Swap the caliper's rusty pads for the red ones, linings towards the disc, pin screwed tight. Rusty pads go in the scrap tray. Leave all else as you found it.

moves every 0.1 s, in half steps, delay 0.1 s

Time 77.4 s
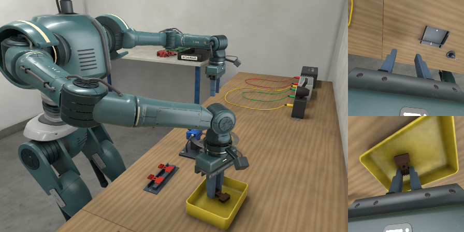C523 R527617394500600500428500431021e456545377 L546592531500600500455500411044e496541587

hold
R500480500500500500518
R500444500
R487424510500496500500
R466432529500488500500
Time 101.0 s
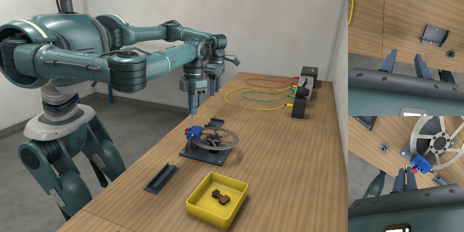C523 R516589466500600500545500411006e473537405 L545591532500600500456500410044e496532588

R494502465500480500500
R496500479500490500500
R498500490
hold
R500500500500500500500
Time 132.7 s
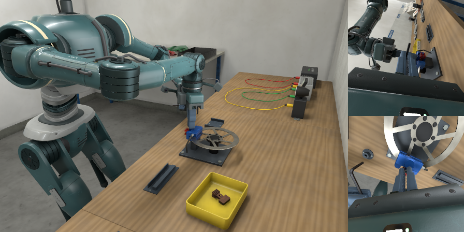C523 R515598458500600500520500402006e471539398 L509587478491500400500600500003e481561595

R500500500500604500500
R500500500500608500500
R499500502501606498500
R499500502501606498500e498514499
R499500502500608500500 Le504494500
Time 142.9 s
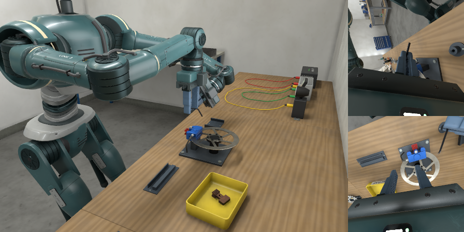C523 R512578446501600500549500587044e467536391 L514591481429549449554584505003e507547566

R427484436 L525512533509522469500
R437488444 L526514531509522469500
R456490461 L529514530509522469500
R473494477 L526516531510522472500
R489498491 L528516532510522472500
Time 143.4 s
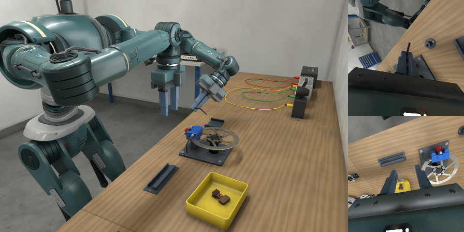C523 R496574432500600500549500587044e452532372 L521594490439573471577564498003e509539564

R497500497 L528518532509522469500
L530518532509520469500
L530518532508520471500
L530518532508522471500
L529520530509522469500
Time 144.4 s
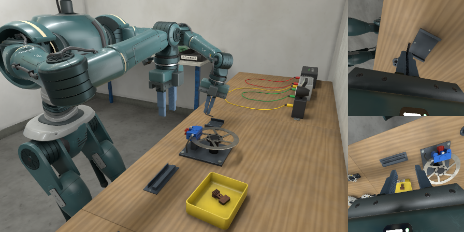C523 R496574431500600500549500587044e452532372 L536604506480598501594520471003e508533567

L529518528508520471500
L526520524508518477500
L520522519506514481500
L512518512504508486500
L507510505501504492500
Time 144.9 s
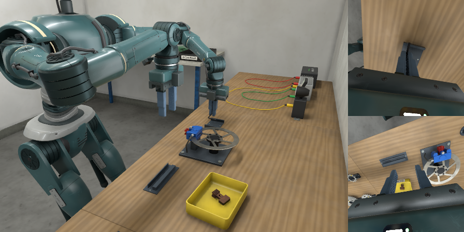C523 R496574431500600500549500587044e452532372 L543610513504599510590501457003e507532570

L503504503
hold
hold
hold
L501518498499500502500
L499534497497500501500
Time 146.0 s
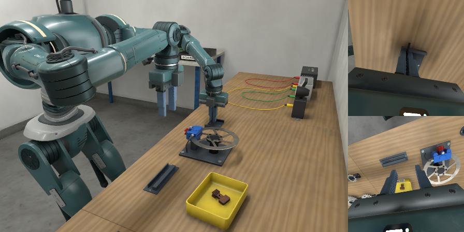C523 R496574431500600500549500587044e452532372 L543616513505599509590500456003e507535570

L500500500500500500517
hold
hold
hold
hold
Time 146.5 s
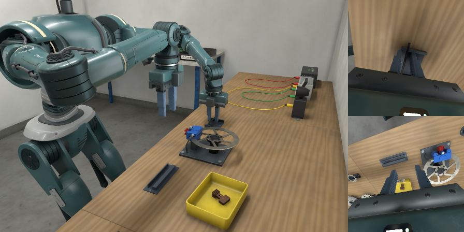C523 R496574431500600500549500587044e452532372 L543616513505599509590500456020e507535570

hold
L500486500
L500462500
L497436503
L492416508
L490406513
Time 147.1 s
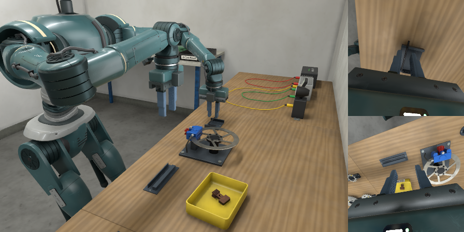C523 R496574431500600500549500587044e452532372 L543609513505599509590500456020e507532571

L488402517
L488406517e484456521
L490416513e487462516
L492434509
L493456506
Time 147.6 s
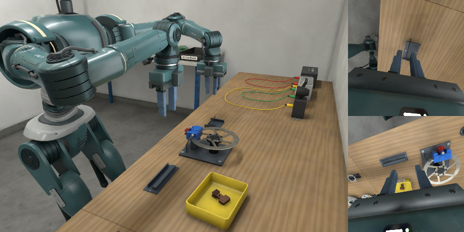C523 R496574431500600500549500587044e452532372 L540584517505599509590499456020e502522578

L496478505502500501500
L499492502
hold
hold
hold
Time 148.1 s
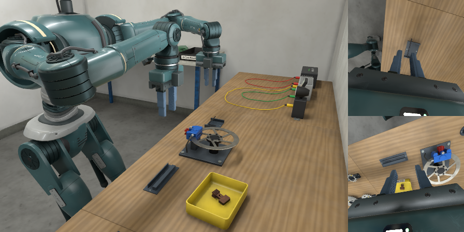C523 R496574431500600500549500587044e452532372 L539578518505599509590500456020e502520579

hold
hold
hold
hold
hold
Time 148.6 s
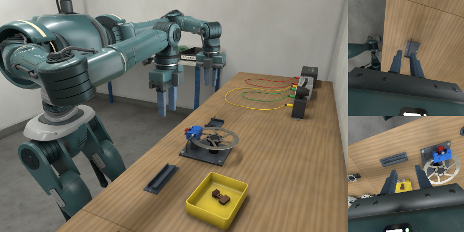C523 R496574431500600500549500587044e452532372 L539578518505599509590500456020e502520579

hold
hold
hold
hold
hold
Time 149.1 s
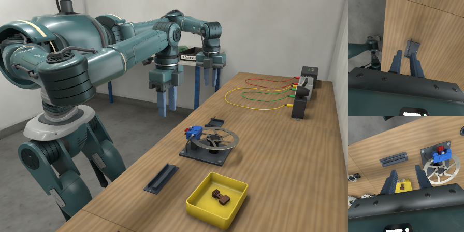C523 R496574431500600500549500587044e452532372 L539578518505599509590500456020e502520579

done
